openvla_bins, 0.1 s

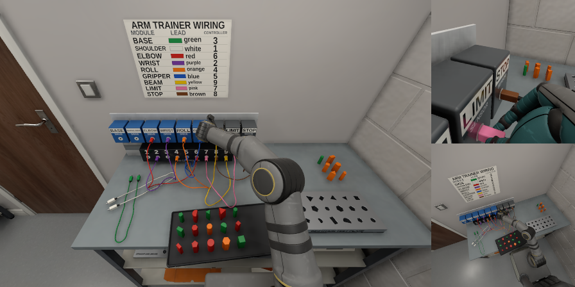R 78 -15 784, 3 20 98, 100 3 -4, 1, tips 13 30 104, 13 49 106, 5 37 53. Base. Camera 666, 0 -77 -63

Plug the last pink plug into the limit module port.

128 128 128 128 128 128 0 128 128 128 128 128 128 128 128 128 128 128 128
